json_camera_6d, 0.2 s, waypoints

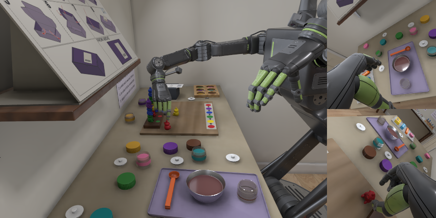R 13 24 951, 7 93 36, 20 34 -92, 22, tips 15 21 125, 15 73 126, 7 43 74, -10 41 65, -21 39 60. L 259 -18 506, 6 93 37, 99 -12 12, 96, tips 15 12 123, 21 -106 124, 4 -106 125, -13 -107 122, -28 -104 102. Base. Camera 458, -6 -93 -37
{"right": {"position": [0.013, 0.024, 0.951], "rotation": [0.978, -0.133, 0.163, 0.200, 0.344, -0.917], "gripper": 0.022, "thumb": [0.015, 0.021, 0.125], "index": [0.015, 0.073, 0.126], "middle": [0.007, 0.043, 0.074], "ring": [-0.010, 0.041, 0.065], "little": [-0.021, 0.039, 0.060]}, "left": {"position": [0.259, -0.018, 0.506], "rotation": [-0.151, -0.358, 0.921, 0.986, -0.115, 0.116], "gripper": 0.096, "thumb": [0.015, 0.012, 0.123], "index": [0.021, -0.106, 0.124], "middle": [0.004, -0.106, 0.125], "ring": [-0.013, -0.107, 0.122], "little": [-0.028, -0.104, 0.102]}, "base": [0.000, 0.000, 0.000]}

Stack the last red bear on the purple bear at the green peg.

{"right": {"position": [0.015, 0.039, 0.957], "rotation": [0.980, -0.126, 0.156, 0.191, 0.349, -0.917], "gripper": 0.017, "thumb": [0.016, 0.027, 0.125], "index": [0.015, 0.066, 0.126], "middle": [0.006, 0.044, 0.073], "ring": [-0.010, 0.041, 0.065], "little": [-0.021, 0.039, 0.060]}, "left": {"position": [0.258, -0.018, 0.506], "rotation": [-0.151, -0.357, 0.922, 0.987, -0.115, 0.117], "gripper": 0.096, "thumb": [0.015, 0.012, 0.123], "index": [0.021, -0.106, 0.124], "middle": [0.004, -0.106, 0.125], "ring": [-0.013, -0.107, 0.122], "little": [-0.028, -0.104, 0.102]}, "base": [0.000, 0.000, 0.000]}
